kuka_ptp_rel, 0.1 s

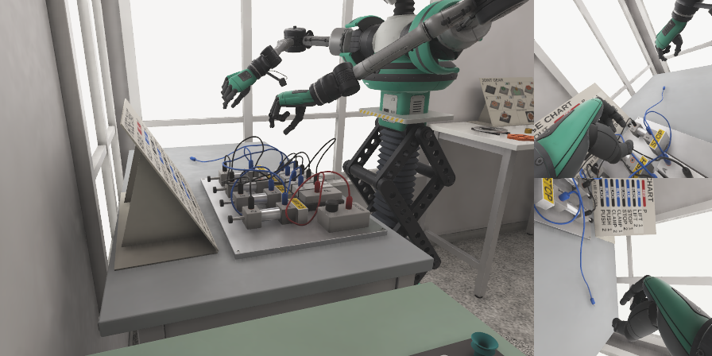R joints 101 54 -109 114 -141 61 -150, 549 -207 208, 35 -49 -80, 81 59 0, 15, tips 15 26 124, 15 68 125, 6 43 74, -10 41 66, -21 39 60. L joints -52 118 29 121 -17 -9 123, 482 148 189, 26 -35 -90, -78 47 -41, 14, tips 15 -26 124, 15 -68 125, 7 -43 74, -10 -40 66, -22 -39 60. Torso joints 350. Base. Camera 809 1081 365, -28 -91 -31, -96 30 0

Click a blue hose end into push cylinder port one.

R: PTP_REL {A1 0.02, A2 -0.27, A3 0.05, A4 -0.08, A5 0.10, A6 0.19, A7 0.04}
R: GRIP(14.4)
L: PTP_REL {A1 -0.29, A2 -0.20, A3 0.25, A4 -0.23, A5 -0.17, A6 0.28, A7 0.02}
L: GRIP(13.9)
SET_base({forward -4.4, left -10.6, turn_left 0.06})
